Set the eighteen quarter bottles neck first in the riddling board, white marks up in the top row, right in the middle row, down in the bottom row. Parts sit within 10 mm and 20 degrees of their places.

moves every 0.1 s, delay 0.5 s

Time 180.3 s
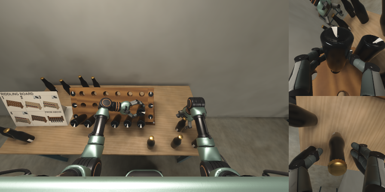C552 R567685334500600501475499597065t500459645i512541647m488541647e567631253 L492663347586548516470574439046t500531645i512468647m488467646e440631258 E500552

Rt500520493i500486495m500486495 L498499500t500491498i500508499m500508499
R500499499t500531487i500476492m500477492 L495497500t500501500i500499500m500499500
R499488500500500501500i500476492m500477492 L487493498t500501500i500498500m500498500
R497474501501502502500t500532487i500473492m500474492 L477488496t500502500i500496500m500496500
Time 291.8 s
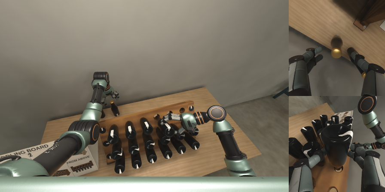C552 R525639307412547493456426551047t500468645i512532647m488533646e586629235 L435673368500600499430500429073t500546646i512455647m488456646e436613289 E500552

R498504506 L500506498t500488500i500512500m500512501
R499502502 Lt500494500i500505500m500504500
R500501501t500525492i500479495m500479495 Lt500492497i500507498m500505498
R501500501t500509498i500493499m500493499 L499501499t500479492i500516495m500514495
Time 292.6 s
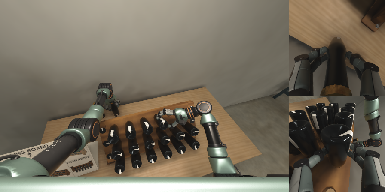C552 R522649319412547493456426550047t500468645i512532647m488533646e576632244 L435690369500600500430500429047t500532647i512468647m488470647e436611292 E500552

R534476509493507500500t500489500i500511500m500511500 L520452508510512489500t500468487
R524474517486514501500m500509500 L527452509515518485500
R510475524478521503500i500507500 L530456510518521484500
R497477526474523506500 L529462509518521485500
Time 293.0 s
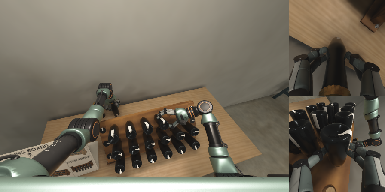C552 R525647319412547493456426551052t500465645i512534647m488534647e582630244 L436688368500600500429500429044t500530645i512468646m488470646e437613289 E500552

R491480525473522509500 L526465507519519487500
R489482523473521511500 L525468504519517488500
R489482521472520512500 L525467502520516489500
R488482518472518512500 L524467500520515491500
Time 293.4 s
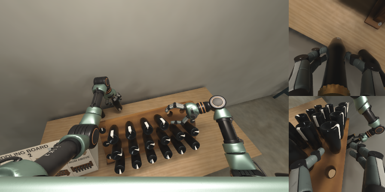C552 R535638325411546499465434567071t500456645i512544647m488543647e592625248 L444670372518597514419523446043t500530645i512469647m488471646e434618283 E500552

R487482519471517514500 L523467499521514491500
R487483519472516515500 L522467499521512492500
R487484519472515516500 L521467498521511492500
R487483518471513517500 L521466496521510492500
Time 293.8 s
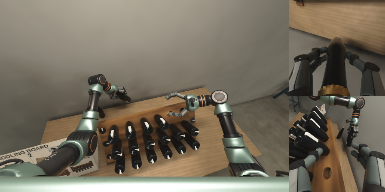C552 R533629336408536511498465594074t500454645i512545647m488544647e590625252 L457656375542585531415549480043t500530645i512469647m488471646e434621277 E500552

R488483518471512517500 L520466495521509492500
R488483518471511518500 L520465494522507492500
R488483517471510518500 L519465493521506491500
R488482517471509519500 L518465491520505491500
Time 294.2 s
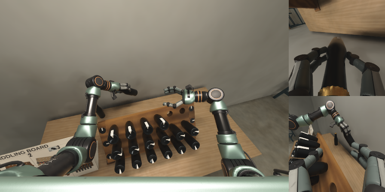C552 R527622345405524521524509597074t500454645i512545647m488544647e584627256 L467643376558568545421560513043t500530645i512469647m488471646e434625272 E500552

R488483517471508520500 L517464491520503491500
R488483517472507520500 L515464490519502490500
R488482517472506521500 L515463489519501489500
R489483515475505520500 L512467489517500490500
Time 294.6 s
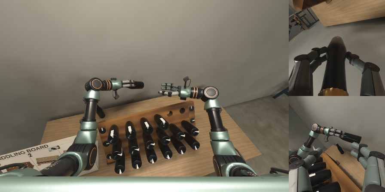C552 R522615354405510530530555578074t500454645i512545647m488544647e577628259 L476628375570545555430559540043t500530645i512469646m488471646e435628266 E500552

R491486512478503517500 L510471490514499491500
R493488509483502514500 L507477492510499492500
R495491506488502510500 L505482494508500494500
R498495503493501505500 L503490496505500496500
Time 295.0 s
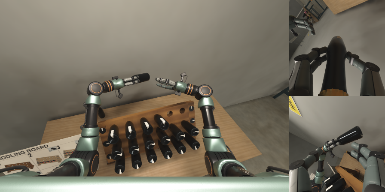C552 R517608362408497538516588544074t500454645i512545647m488544647e570628263 L483613372577519561440554560043t500530645i512469646m488471646e439630260 E500552

R499498500498500502500 L501495497
L500498498
hold
hold
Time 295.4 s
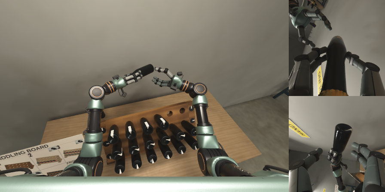C552 R513602368411488544495599516074t500454645i512545647m488544647e565628265 L487602369577498563446549568043t500530645i512469646m488471646e443631257 E500552

hold
hold
hold
hold
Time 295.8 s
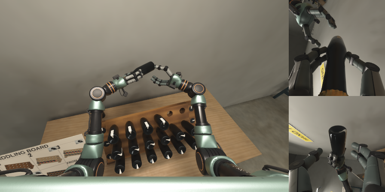C552 R513602369412487545492599512074t500454645i512545647m488544647e565628265 L488600368577495563447548569043t500530645i512469646m488471646e443631256 E500552

R489497503 L500497498503501501500
R478496508 L501497499505501503500
R473496511 L500497500507501504500
R474497512500500499500t500505501i500496500m500496500 L500498500507501504500
R479497509t500513501i500488500m500488500 L500498499
R487497505t500512500m500488500
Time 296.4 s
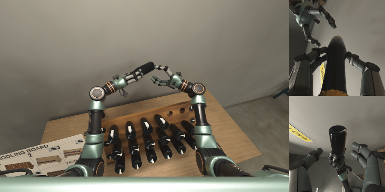C552 R511602369412487545491599512074t500454645i512545647m488544647e563628265 L488600368578495563447547570043t500530645i512469646m488471646e443631256 E500552

R493497502t500512500i500488500m500488500
R497498500t500512500i500488500m500488500
Rt500501500i500495500m500499500
Rt500513496i500492498m500491498
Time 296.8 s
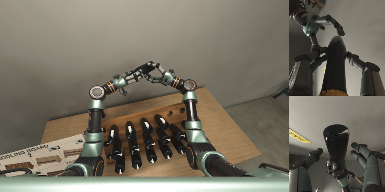C552 R501601374412487545492599512065t500459646i512541647m488541647e554626270 L488600368579494561445538574043t500530645i512469646m488471646e443631257 E500552

Rt500526491i500482495m500481495
Rt500535486i500475492m500474492 L500498498500501500500t500475492i500522494m500520494
Ri500475492 Lt500491499i500508499m500507499
R500498499t500534487i500473492m500472492 L497498496t500501500i500499500m500499500
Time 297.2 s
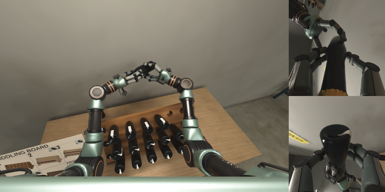C552 R499600376412488545492599512050t500465647i512532648m488533647e552625271 L488600368579494562445538574043t500530645i512469646m488471646e442631257 E500552

R505499503 L489499490t500502500i500498500m500498500
R512498507 L479499482t500502499i500496500m500496500
R520497509503500499500 L469503475500501502500t500504500i500495500m500494500
R527498507506499497500 L463507473499501506500t500512500i500488500m500486500
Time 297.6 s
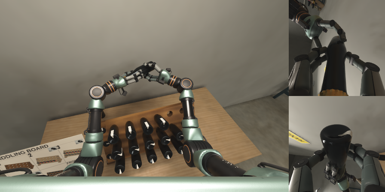C552 R499600376412488545492599512047t500468645i512532647m488533646e552625271 L488600368579495561445538574044t500531645i512469647m488471647e442631258 E500552

R531502493516498491500 L463518483497502514500t500512501
R532504477525496486500 L468528495495504521500t500509500
R531506466529495484500 L472533504494504524500
R529506463531495484500 L474534508492503524500
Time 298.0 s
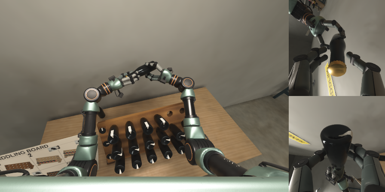C552 R504601378411488545493599513047t500469645i512532647m488533647e556624274 L480600362579495561445538575051t500534645i512465647m488467647e432632252 E500552

R525507462531494485500 L474532508491502522500
R524507460531493485500 L472532508489501521500
R522506460531492485500 L470531507488500519500
R521507459531491485500 L469530507487499518500
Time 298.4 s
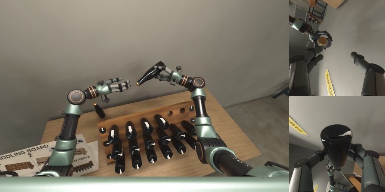C552 R517603371407492537509590543047t500469645i512532647m488533647e570624272 L466612359580521556440527575073t500545645i512456647m488456647e413628251 E500552

R519507460530490486500 L469529505486497517500
R519508460530489486500 L468528504485496517500
R518509460530488486500 L467527503485496516500
R518510459531486486500 L466527502484495516500
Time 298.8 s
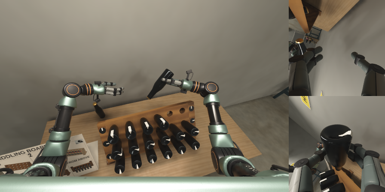C552 R527607355403499526521558579047t500469645i512532647m488533647e583625262 L453627363570552549435519573073t500546645i512455647m488455647e408624259 E500552

R516512461530485488500 L466526500484494515500
R515516461530484488500 L465525499484493516500
R513519462529484489500 L465523498484493516500
R512521463529484489500 L464522497484493516500
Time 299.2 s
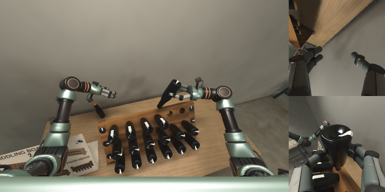C552 R535611338402512513515514598047t500469645i512532647m488533647e596622253 L439640365553576538427518566073t500546645i512455647m488455647e408621267 E500552

R511523467530483490500 L466520497486494516500
R510525472530484491500 L468517497488496516500
R508523480527486492500 L473513498491498514500
R507520485524488493500 L478510499493501512500
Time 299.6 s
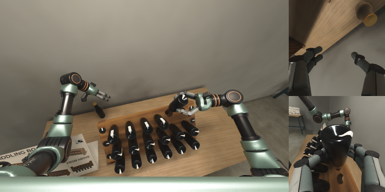C552 R542619322404526500492470595047t500468645i512532647m488533647e607616244 L424651365532592522418515555073t500546645i512455647m488455647e411618275 E500552

R505515490519491494500 L483506499495502509500
R503511493514493496500 L488503499497502506500
R502505496508496497500 L494502498498501503500
hold
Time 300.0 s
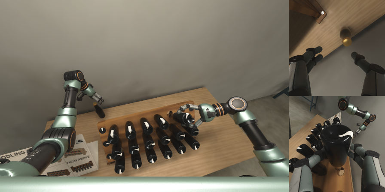C552 R546630311409541493467438571047t500468645i512532647m488533647e613612236 L410659364510599506412506548073t500546645i512455647m488455647e414614282 E500552

L499499499
hold
hold
hold
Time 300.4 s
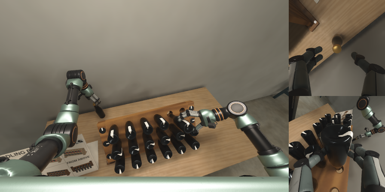C552 R548636308413548493456427552047t500468645i512532647m488533647e614610234 L405662364501600500413501550073t500546645i512455647m488455647e415612285 E500552

hold
R500497499
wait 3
R498501503501500501500 L500510499
R496505508502500501500 L501522499501500501500
R495509513 L501533499
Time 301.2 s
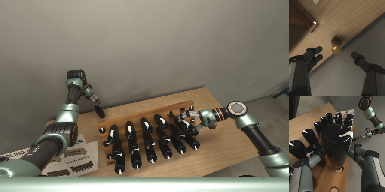C552 R548635308413549493455427552047t500468645i512532647m488533647e615610234 L404662364500600499413501550073t500546645i512455647m488455647e415612285 E500552

R495513516 L500538500
R494516520 L499540499
R493517521 L499538499t500495500i500504500m500504500
R493516520 L500530499t500487500i500512500m500512500
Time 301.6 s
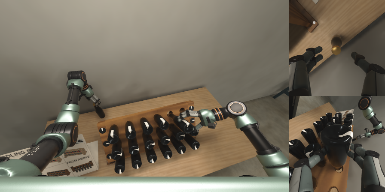C552 R547637310412548494456426551047t500468645i512532647m488533647e612613235 L405666364500600500413500550073t500546645i512455647m488455647e416612285 E500552

R495513516 L500521498i500512500m500512500
R496509511501500500500 L500512498t500488500i500512500m500512500
R498505506 L500505498t500488500i500512500m500512500
R499501502 L500501499t500495500i500501500m500504500
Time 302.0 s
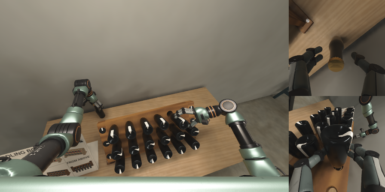C552 R545644318412548494456426551047t500468645i512532647m488533647e600621242 L405683364500600500413500550072t500545645i512456647m488456647e419612286 E500552

Rt500526492i500479494m500478494 Lt500489497i500509498m500508498
R501500502t500509498i500493499m500492499 Lt500476492i500518495m500517495
R503498502t500499500i500501500m500501500 L499499499t500467486i500526492m500524492
R510495502t500498500i500502500m500502500 L499489499t500469487
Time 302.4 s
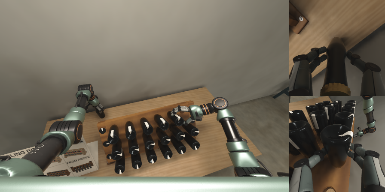C552 R543649324412547493456426550047t500468645i512532647m488533647e594624248 L405690364500600500413500550047t500532646i512467647m488469647e419611288 E500552

R519490503t500498500i500504500m500503500 L502478499501498499500t500467486i500528491m500526491
R529482504499502500500t500498500i500504500m500505500 L514467502504491495500m500526492
R533477506497504499500t500489500i500511500m500512500 L528460503506484490500
R524474513493510498500m500509500 L540458505508480485500
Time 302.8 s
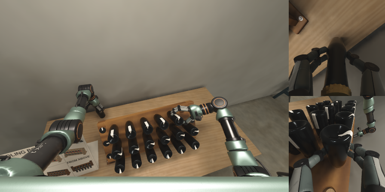C552 R544648325412548494456426550049t500466645i512532647m488533647e594624249 L405690364500600500413500550044t500530645i512468646m488470646e420611289 E500552

R510473521488517499500t500492500 L546460507509478481500
R495474524483521502500 L548462508509478477500
R487476524479522505500 L547463507508480476500
R481479520477522508500 L543466504506482477500
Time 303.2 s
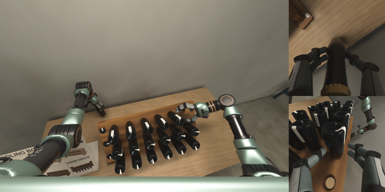C552 R554642326413548495457427553059t500462645i512538647m488539647e603618249 L411679365506600505408504539043t500530645i512468646m488470646e419615282 E500552

R479480516475521511500 L542467502505483478500
R478482513474520513500 L539467501504485478500
R478483511475518514500 L537467500503486478500
R478485510474517515500 L535468498501487478500
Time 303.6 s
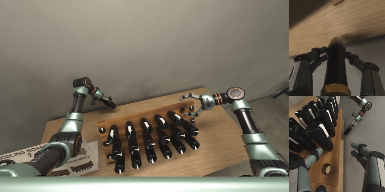C552 R554632337412547508476442578073t500454645i512545647m488544647e604616253 L430663369531592523405529511043t500530645i512468646m488470646e419620276 E500552

R478485510473516516500 L534468497500488477500
R478485510473514516500 L532468496499489476500
R479484509473513517500 L531468495498489476500
R479485508473513517500 L530468494497489475500
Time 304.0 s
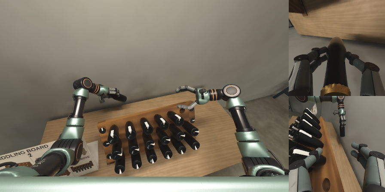C552 R545624344409536518509474596073t500454645i512545647m488544647e599619255 L448650370551578537418557493043t500530645i512468646m488470646e420623271 E500552

R480485508473512518500 L530468492496490475500
R480484507473510519500 L528467491494491474500
R481484507474509519500 L526467491493492473500
R482484508474508519500 L525467491492493472500
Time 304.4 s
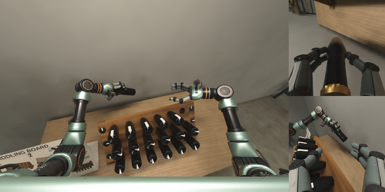C552 R536618349406523526530517594073t500454645i512545647m488544647e593623256 L462637369566559546444580479043t500530645i512469646m488470646e424626266 E500552

R482484508473507520500 L525467490492493471500
R482484507473506521500 L523467489490495471500
R483484506474505521500 L521467488489496471500
R485485505477504519500 L518469489490497472500
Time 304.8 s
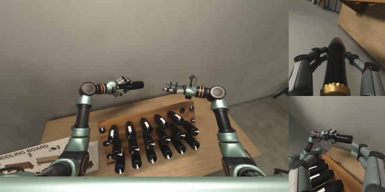C552 R527611353406510534533560573073t500454645i512545647m488544647e584626256 L475623367577536553480592466043t500530645i512469646m488470646e428629261 E500552

R487486505481503517500 L514473490491499475500
R490489504485502513500 L510479492493500481500
R492491502489502510500 L507484494495500486500
R496494500494501505500 L504491496497500492500
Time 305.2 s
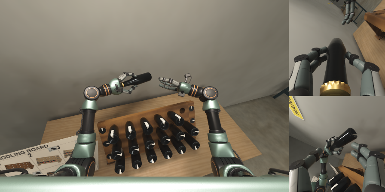C552 R520604357409497541515590540073t500454645i512545647m488544647e575629256 L485609363582511556522585452043t500530645i512469646m488470646e436631255 E500552

L501496497499500496500
hold
R500499499
R498499500
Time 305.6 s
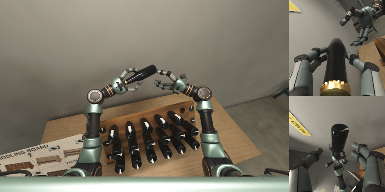C552 R515600360412489546496598517073t500454645i512545647m488544647e569630257 L490600360582493557545569443043t500530645i512469646m488470646e443632252 E500552

R489498504 L500498498502501500500
R479497508 L500498497502501501500
R473496512 L500498498502500501500
R473496513t500504500i500497500m500496500 L499498498503500501500
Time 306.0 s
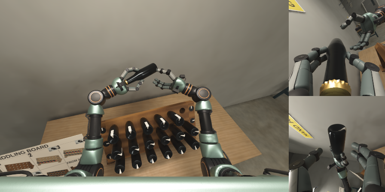C552 R515599360412488546495599516073t500454645i512545647m488544647e568630257 L490599360582491557547567442043t500530645i512469646m488470646e443632251 E500552

R480497510t500512500i500489500m500488500 L500498498502500500500
R488498505t500512500
R494498502500501500500t500512500i500489500m500488500
R497498500t500512500i500488500m500488500
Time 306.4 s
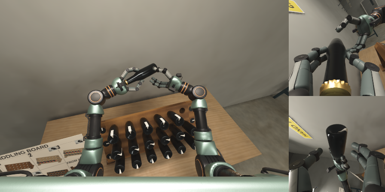C552 R508599363412488546495599516074t500454645i512545647m488544647e560630260 L490599359582491556546568443043t500530645i512469646m488470646e443632252 E500552

R498498499t500499500i500487500m500499500
Rt500512497i500492498m500490498
Rt500525492i500484495m500481495
Rt500537486i500477492m500474492 L500500498t500475491i500521494m500520494
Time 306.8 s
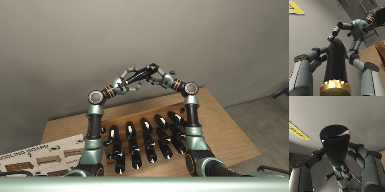C552 R502598367412488546495599516052t500465646i512535647m488534647e553629263 L490599359582491556546569444043t500530645i512469646m488470646e444632251 E500552

Rt500535487i500476492 Lt500491498i500507499m500507499
R501499499t500535486i500474491m500472491 L497499496t500501500i500499500m500499500
R506498503 L489499490t500502500i500498500m500498500
R512497507t500534487 L479500482500500500500t500503500i500497500m500497500
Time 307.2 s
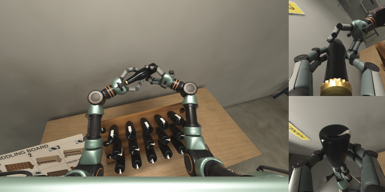C552 R501598367412488547495599516048t500466645i512531647m488532647e553629264 L490599359582491557546569445043t500530645i512469646m488470646e444632251 E500552

R520496510503499498500 L469502475498500499500t500505500i500494500m500494500
R527498508507499496500 L465502473495501497500t500513500i500487500m500487500
R532501498516498491500 L472502479488503492500t500512500i500490500
R533505485525496486500 L484501488481504487500i500493500
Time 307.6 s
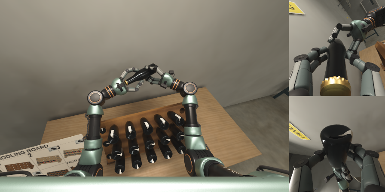C552 R503598368412489547496599516047t500469645i512532647m488533647e553629264 L487599357582490556546569445047t500532645i512467647m488469646e441633250 E500552

R532506478530495484500 L493500496478504485500
R531507475531495484500 L497500499477504484500
R528507474531494484500 L499499500478504484500
R526507472531493484500 L498499501478504484500
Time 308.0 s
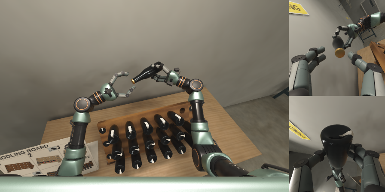C552 R513599371411490544502596527047t500469645i512532647m488533647e565627268 L476601348583491556548561438067t500542645i512458647m488459647e421632241 E500552

R524507472531493485500 L498499502478504485500
R524507472531493486500 L499499502478504485500
R525507471532491487500 L499498502477504485500
R525507471532490487500 L500498502477504485500
